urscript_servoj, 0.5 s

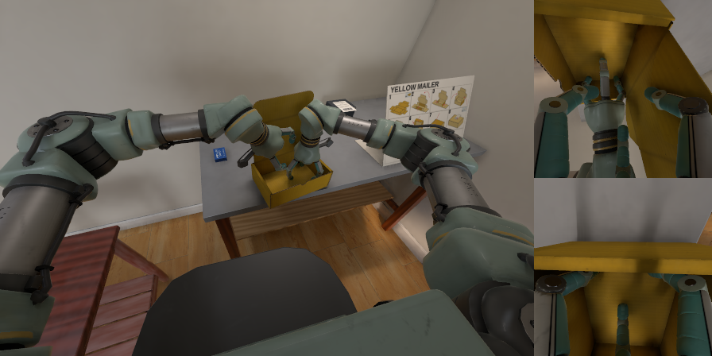R joints 81 44 -83 94 -135 109 32, 542 -260 19, 7 -2 -100, -95 30 -7, 77, tips 0 -46 147, 40 23 147, -41 23 147. L joints 94 9 -90 99 -134 69 129, 533 -162 147, 41 -53 -74, 68 72 -13, 75, tips 0 43 146, 40 -23 146, -41 -23 147. Torso joints 268. Base. Camera 101 -19 504, 67 -15 -73, -22 -97 0
servoj([1.4151, 0.7638, -1.4453, 1.6425, -2.3604, 1.9047, 0.5657]) # right
rq_move(117) # right
set_thumb([0.000, -0.046, 0.147]) # right
set_index([0.040, 0.023, 0.147]) # right
set_middle([-0.041, 0.023, 0.147]) # right
servoj([1.6445, 0.1489, -1.5661, 1.7244, -2.3347, 1.1978, 2.2517]) # left
rq_move(121) # left
set_thumb([0.000, 0.043, 0.146]) # left
set_index([0.040, -0.023, 0.146]) # left
set_middle([-0.041, -0.023, 0.147]) # left
set_torso([0.268])
set_base([0.000, 0.000, 0.0000])

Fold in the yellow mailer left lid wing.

servoj([1.3869, 0.7687, -1.4418, 1.6510, -2.3729, 1.8735, 0.5824]) # right
rq_move(143) # right
set_index([0.031, 0.021, 0.147]) # right
set_middle([-0.038, 0.025, 0.147]) # right
servoj([1.6246, 0.1450, -1.5549, 1.6318, -2.2932, 1.1538, 2.1704]) # left
rq_move(114) # left
set_thumb([0.000, 0.049, 0.146]) # left
set_middle([-0.040, -0.024, 0.147]) # left
set_base([0.000, 0.000, 0.0002])
